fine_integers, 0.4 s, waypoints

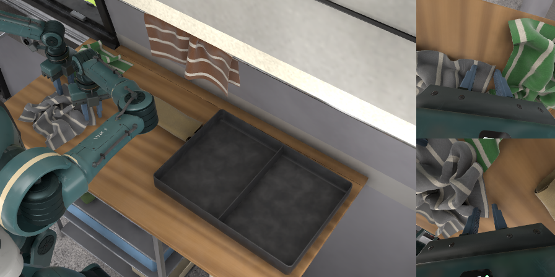R 438 73 20, -6 4 -100, 85 -52 -7, 28. L 475 228 13, -3 0 -100, 100 0 -3, 39. Base. Camera -254 -878 1290, 50 38 -78, 60 -80 0
43837,7305,2038,-26889,-15030,547,2825,47511,22833,1286,-22095,-22015,304,3867,0,0,0

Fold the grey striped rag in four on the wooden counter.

44105,7522,1607,-26547,-15662,588,2824,47478,22857,910,-22009,-22053,364,3850,1,30,0
